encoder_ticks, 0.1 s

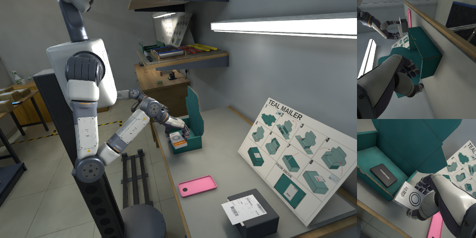R joints -16 14 -12 138 4 -83 11, 369 -172 1035, -1 0 -100, 99 15 -1, 55, tips 15 7 124, 21 78 126, 4 77 126, -12 78 122, -28 74 109. L joints -32 29 -7 131 50 -36 -102, 372 156 1025, 81 -1 -58, 1 100 0, 26, tips 15 -27 124, 21 -67 125, 3 -67 125, -13 -68 122, -28 -70 109. Torso joints 915. Base. Camera 223 -959 1540, 18 87 -45, 96 -26 -11
1869,2208,1912,3622,2095,1098,2176,55,15,7,124,21,78,126,4,77,126,-12,78,122,-28,74,109,1683,2376,1964,3543,2619,1635,892,26,15,-27,124,21,-67,125,3,-67,125,-13,-68,122,-28,-70,109,915,0,0,2048

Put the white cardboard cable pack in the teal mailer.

1951,2179,1775,3570,1975,1056,2294,40,14,19,124,21,72,124,4,73,125,-12,77,121,-28,74,109,1685,2375,1963,3543,2617,1635,892,26,15,-26,124,21,-67,125,3,-68,125,-13,-68,122,-28,-70,109,915,0,0,2048
